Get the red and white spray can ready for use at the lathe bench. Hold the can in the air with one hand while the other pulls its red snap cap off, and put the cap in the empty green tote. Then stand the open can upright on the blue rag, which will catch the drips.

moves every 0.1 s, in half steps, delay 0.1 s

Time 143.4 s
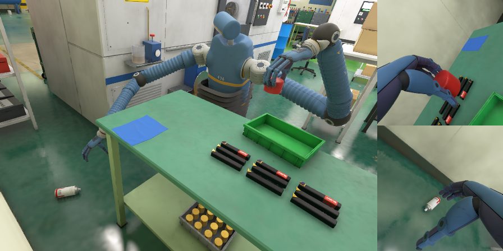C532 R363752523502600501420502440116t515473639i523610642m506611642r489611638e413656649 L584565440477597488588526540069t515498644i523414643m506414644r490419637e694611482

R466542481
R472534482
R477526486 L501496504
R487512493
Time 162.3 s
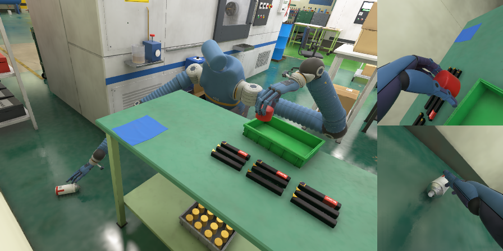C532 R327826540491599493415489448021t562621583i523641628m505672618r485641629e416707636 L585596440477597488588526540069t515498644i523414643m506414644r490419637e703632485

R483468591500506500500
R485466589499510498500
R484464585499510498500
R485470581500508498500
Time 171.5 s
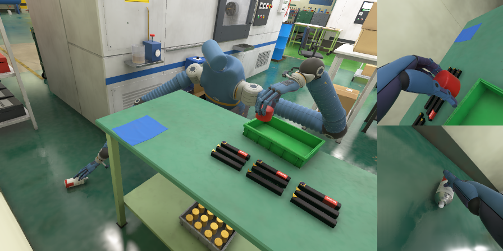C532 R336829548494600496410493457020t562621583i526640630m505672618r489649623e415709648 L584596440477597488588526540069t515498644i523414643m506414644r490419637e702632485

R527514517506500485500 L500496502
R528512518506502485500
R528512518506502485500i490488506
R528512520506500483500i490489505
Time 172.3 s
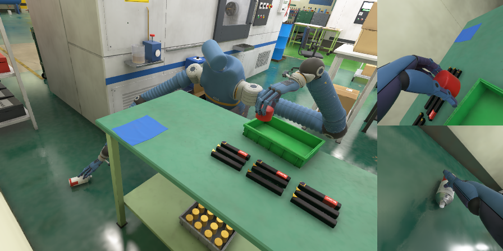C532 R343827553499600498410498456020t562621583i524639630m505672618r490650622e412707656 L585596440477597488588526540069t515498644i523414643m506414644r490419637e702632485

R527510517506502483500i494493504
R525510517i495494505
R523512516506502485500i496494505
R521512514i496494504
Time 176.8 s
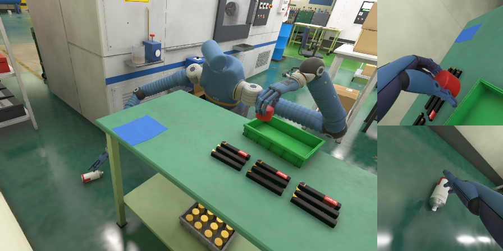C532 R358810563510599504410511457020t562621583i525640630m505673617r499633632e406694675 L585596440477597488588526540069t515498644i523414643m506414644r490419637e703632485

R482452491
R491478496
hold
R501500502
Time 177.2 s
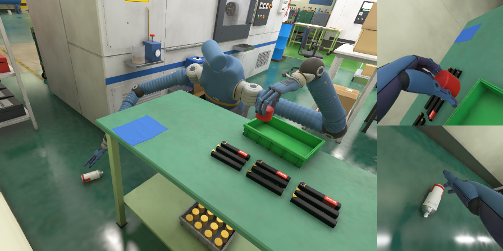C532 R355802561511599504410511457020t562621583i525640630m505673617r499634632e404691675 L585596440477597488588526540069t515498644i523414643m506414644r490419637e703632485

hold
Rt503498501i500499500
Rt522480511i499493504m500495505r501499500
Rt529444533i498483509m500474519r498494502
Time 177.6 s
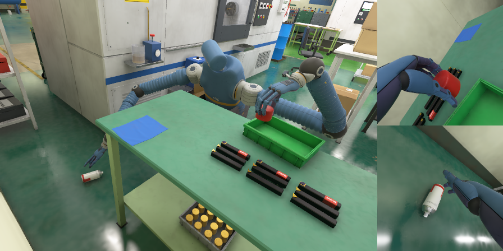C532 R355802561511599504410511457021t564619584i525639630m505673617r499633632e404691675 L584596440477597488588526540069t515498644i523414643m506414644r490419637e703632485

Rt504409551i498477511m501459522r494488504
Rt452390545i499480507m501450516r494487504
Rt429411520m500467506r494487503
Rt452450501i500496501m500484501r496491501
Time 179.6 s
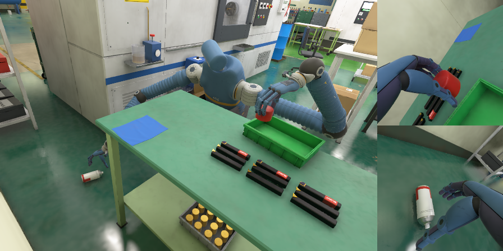C532 R346807558495598481401498516116t515473638i523611642m506611642r490612637e411704670 L584596440477597488588526540069t515498644i523414643m506414644r490419637e703632485

R486508497490534508500e509520465
R486508497490534506500e502510461
R484506498490534506500e498502458
R486508497490534508500e499500454
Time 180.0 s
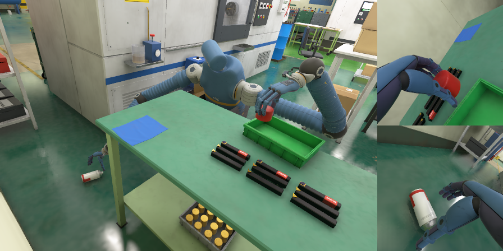C532 R342809557486596477408496538116t515473638i523611642m506611642r490612637e412706665 L584596440477597488588526540069t515498644i523414643m506414644r490419637e703632485

R485508496490534508500e498498450
R485508496490534508500e499500448
R487510495490532506500e501502449
R486506497490532506500e501500449
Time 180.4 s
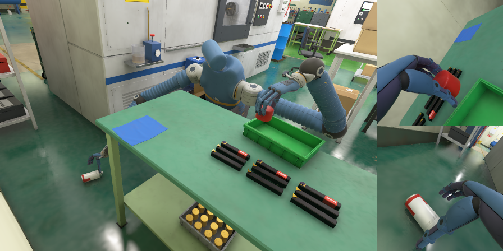C532 R338811556474593473423496563116t515473638i523611642m506611642r490612637e411705654 L584596440477597488588526540069t515498644i523414643m506414644r490419637e703632485

R487504495490530506500e501496447
R488504497492526506500e501496449
R490504498495522505500e502496451
R492504498495520503500e503496455
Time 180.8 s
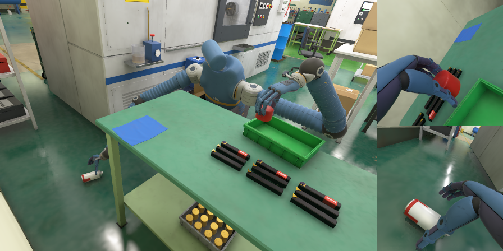C532 R335812555465590473436498577116t515473638i523611642m506611642r490612637e411703647 L585596440477597488588526540069t515498644i523414643m506414644r490419637e703632485

R492502498495516503500e504498462
R494500499498512501500e504502468
hold
hold
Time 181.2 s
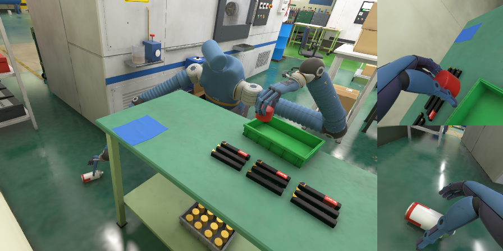C532 R333814554460588475446500584116t515473638i523611642m506611642r490612637e412702641 L584596440477597488588526540069t515498644i523414643m506414644r490419637e703632485

hold
hold
Re503500486
R500498498e497486481
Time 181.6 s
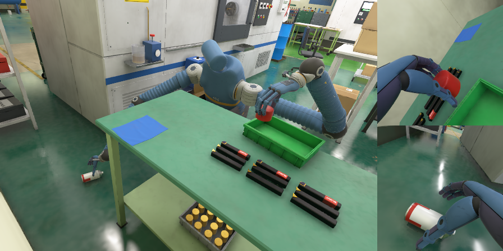C532 R333813554460588475447500585116t515473638i523611642m506611642r490612637e411702641 L584596440477597488588526540069t515498644i523414643m506414644r490419637e703632485

R500496498e490474475
Re489472472
Re489470470
Re492470467
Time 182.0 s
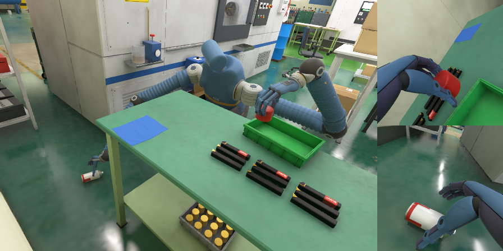C532 R333814554460588475447500585116t515473638i523611642m506611642r490612637e408694636 L584596440477597488588526540069t515498644i523414643m506414644r490419637e703632485

Re494472466
Re495474464
Re497476464
R500498502e498478467
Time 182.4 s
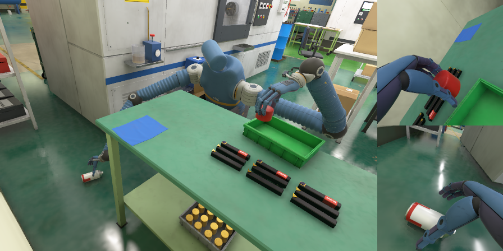C532 R333814554460588475447500585116t515473638i523611642m506611642r490612637e406687630 L584596440477597488588526540069t515498644i523414643m506414644r490419637e703632485

Re502490476
hold
hold
hold
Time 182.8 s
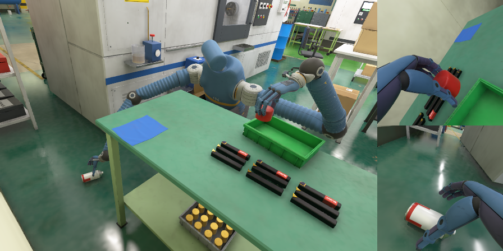C532 R333814554460588475447500585116t515473638i523611642m506611642r490612637e406684628 L584596440477597488588526540069t515498644i523414643m506414644r490419637e703632485

R493518494t500508503i500497500m500496500r500496500
R486542490498502500500t500509503i500495500m500495500r500495500
R486562490t500508502i500495500m500495500r500495500
R486564492t500507500i500495500m500495500r500495500
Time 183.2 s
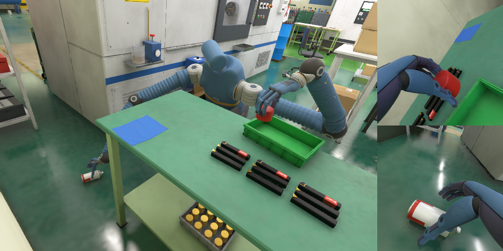C532 R331820552460588475447501585111t515480641i523607642m506607642r490608637e409689624 L585596440477597488588526540069t515498644i523414643m506414644r490419637e703632485

R491558494t500507502i500495500m500495500r500495500
R494546499t500508502i500495500m500495500r500495500
R498532500t500509500i500495500m500495500r500495500
R502520500i500495500m500495500r500495500
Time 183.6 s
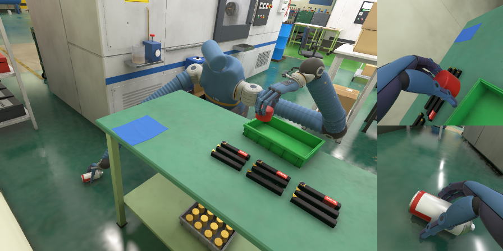C532 R329833551461588475447501585094t515491644i523600642m506600642r490601637e421703615 L584596440477597488588526540069t515498644i523414643m506414644r490419637e702632485

R502508500t499496500i500495500m500495500r500495500
Ri500495500m500495500r500495500
Rt500498499i500495500m500495500r500495500
Rt500505498i500495500m500495500r500495500
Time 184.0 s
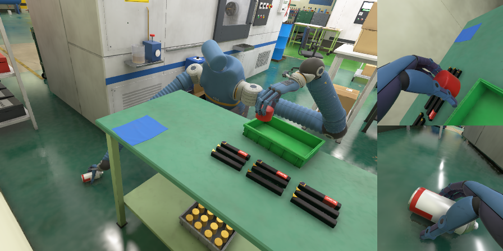C532 R329835551460588475447500585090t515489644i523593642m506593642r490595637e426707611 L585596440477597488588526540069t515498644i523414643m506414644r490419637e703632485

Rt500504498i500495500m500495500r500495500
Rt500501499i500495500m500495500r499495500
Rt500502497i500495500m500495500r499495500
Rt500504499i500495500m500495500r499495501
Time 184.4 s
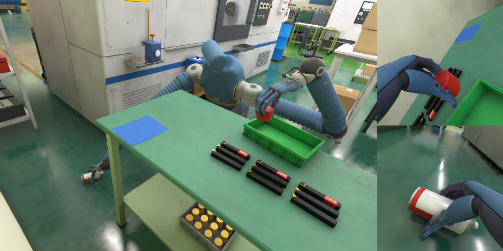C532 R329835551460588475447500585081t515491642i523587642m506587642r490591637e426708611 L585596440477597488588526540069t515498644i523414643m506414644r490419637e703632485

Rt500499500i500495500m500495500r500495501
Ri500501500m500495500r500495500
Ri500501500m500495500r500495500
Rm500495500r500495500
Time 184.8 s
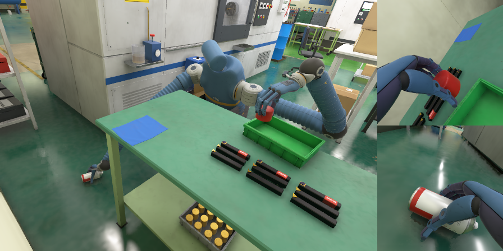C532 R329835551460588475447500585078t515490641i523586642m506581642r490587637e426708611 L584596440477597488588526540069t515498644i523414643m506414644r490419637e703632485

Rt501514503i499492499m500497499r500493500
Rt501528506i499484498m500494498r500492500
Rt501539505i499478496m500489497
R501496502i499477496m500487496r500497500
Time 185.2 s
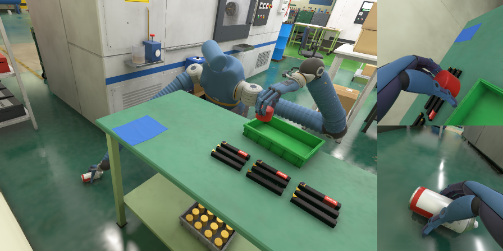C532 R329835551460588475447500585070t515497644i523584642m506581642r490581637e426708611 L585596440477597488588526540069t515498644i523414643m506414644r490419637e703632485

Rt501531503i498476495m500485496r500495499
Ri498475495
R502494500t501529502 L501494504
R499478498e520500485 L503482505e500488500
R497462495e535494476 L503466505498500501500e503474503
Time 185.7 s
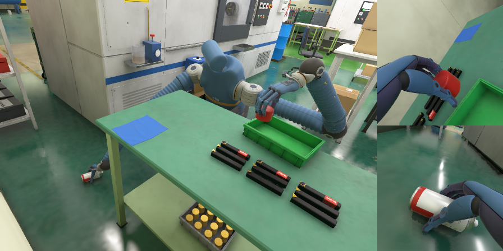C532 R329835551460588475447500585066t515502645i523585642m506581643r490581637e426707611 L585596440477597488588526540069t515498644i523414643m506414644r490419637e702632485

R497458497e549496469 L503464505e505466505
R510484511e558518467 L500486502500500500500e503478503
R515508512e545528479 L494506499502500499500e497496497
R506504508t501528502e522520487 L494504499e493504494
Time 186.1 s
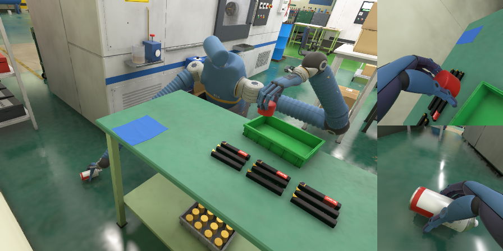C532 R328829550460588474447501585068t514500645i523585642m506581643r490580637e432705608 L585590440477596487588527540069t515498644i523414643m506414644r490419637e704626487

Re508512492 Le493504494
hold
hold
R510474501
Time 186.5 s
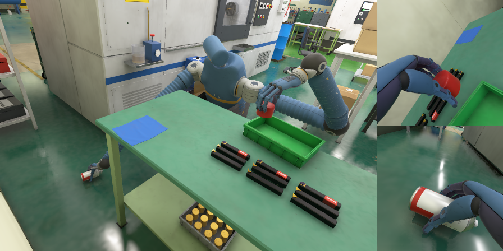C532 R328831551460588475448501585068t514500644i523585642m506581643r490580637e434707607 L584591440477597488588526540069t515498644i523414643m506414644r490419637e703627486

R516454500
R522430502
R540426496
R553422493t502527503r500496500 L500498502
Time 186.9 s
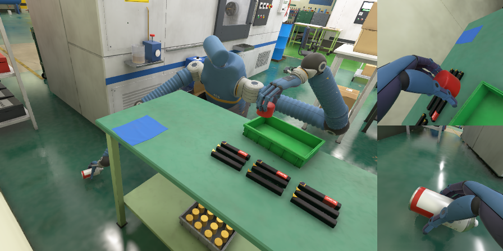C532 R332823551460588475448500585068t514500644i523584642m506581643r490580637e420694617 L584591440477597488588526540069t515498644i523414643m506414644r490419637e704627486

R567422490
R569428489e463440530
R565434490e473450518
R556442490
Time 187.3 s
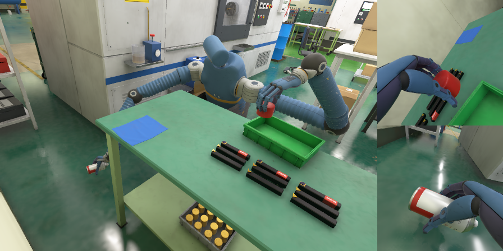C532 R347806549460588475447500585066t514501645i523584642m506581643r490580638e406675628 L584592440477597488588526540069t515498644i523414643m506414644r490419637e703627486

R550448492
R541458492
R533464494
R520476495
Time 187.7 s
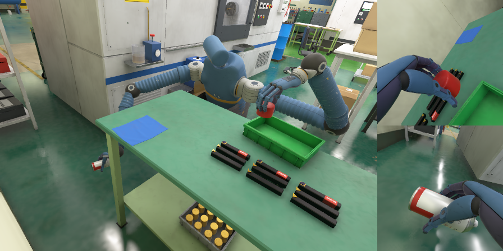C532 R356798548460588475448501585066t514501645i523584642m506581643r490580638e403670631 L584592440477597488588526540069t515498644i523414643m506414644r490419637e703627486

R509488498
hold
R500496502
hold
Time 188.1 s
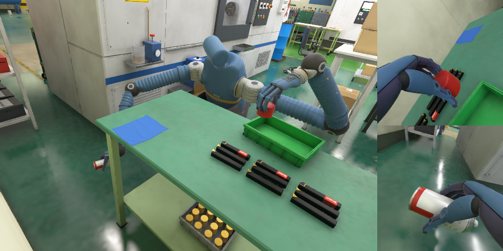C532 R359795548460588475447501585066t514501645i523584642m506581643r490580638e403669632 L584592440477597488588526540069t515498644i523414643m506414644r490419637e703627486

hold
Rt501524501m500486496r500496500
R500496502
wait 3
R500490500 L501492504
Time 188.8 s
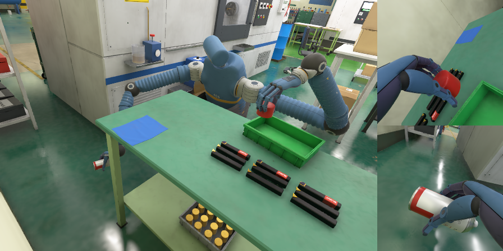C532 R358795548460588475447501585070t514497643i523584642m506581643r490580638e403669632 L584592440477597488588526540069t515498644i523414643m506414644r490419637e703627486

R498478500t502527504i499477496m500487497e506498500 L503480505e493494496
R497462497e512490503 L502466507e493482496
R495448497500500502500e516478502 L504454507498500501500e496468499
R498448500e518472501 L503448505e493466496
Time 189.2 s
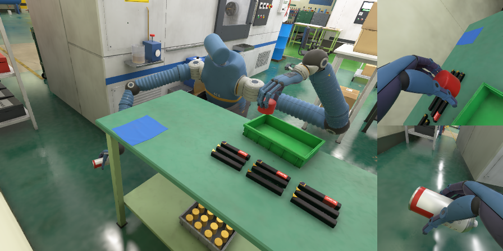C532 R357789547460588475447501585068t514499645i523584643m506580643r490580638e403666633 L585586440476596488588526540069t515498644i523414643m506414644r490419637e703625486

R500444500e518468503 L501444502e482466489
R500446500498500500500e518466503 L500446502e484464490
R500452500e519466497 L499452504e492460498
R502456500e520468493 L499456504e498460501
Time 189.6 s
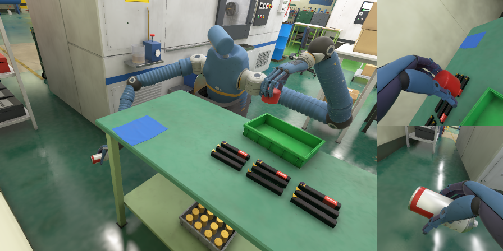C532 R357778546459588474447501585067t514500645i523584643m506580643r490579638e406658635 L585575441476596487588527540069t515498644i523414643m506414644r490419637e701617485

R502454500e521468491 L499456504e496460501
R503456503e521466491 L500456502e496460501
R501454502e521464491 L500454502e496458501
R501452502e520466493 L499452504e492460498
